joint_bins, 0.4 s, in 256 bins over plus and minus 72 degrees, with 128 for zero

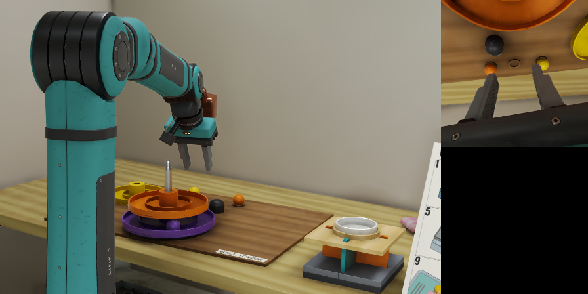R joints -41 -1 106 -5 49 10, 578 433 134, 37 24 -90, -54 84 0, 44. Camera -343 -861 507, 59 78 -21, 80 -61 1

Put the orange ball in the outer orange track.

137 137 124 134 123 115 102
